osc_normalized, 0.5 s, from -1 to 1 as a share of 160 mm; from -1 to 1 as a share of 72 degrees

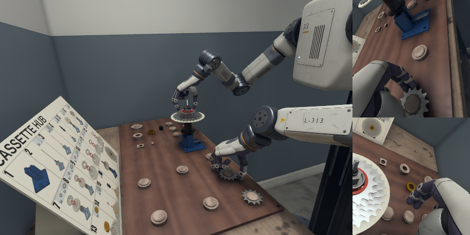R 555 -94 973, 0 0 -100, 100 7 0, 55, tips 14 12 124, 23 81 126, 6 81 125, -10 40 66, -22 39 59. L 401 195 847, 1 -1 -100, -81 58 -2, 56, tips 15 -9 124, 24 -79 126, 6 -82 126, -10 -40 66, -21 -39 60. Base. Camera 488 693 1210, 13 -93 -34, -99 -13 -5

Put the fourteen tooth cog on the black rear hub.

[0.056, -0.459, -0.491, 0.000, -0.004, -0.219, -0.14, 0.000, 0.000, 0.000, 0.000, 0.000, 0.000, 0.000, 0.000, 0.000, 0.000, 0.000, 0.000, 0.000, 0.000, 0.000, 0.000, 0.000, 0.000, 0.000, 0.000, 0.000, 0.17, 0.000, 0.000, 0.000, 0.001, 0.012, 0.001, 0.000, 0.008, 0.001, 0.000, -0.006, -0.023, 0.002, -0.005, -0.023, 0.000, 0.000, 0.000]
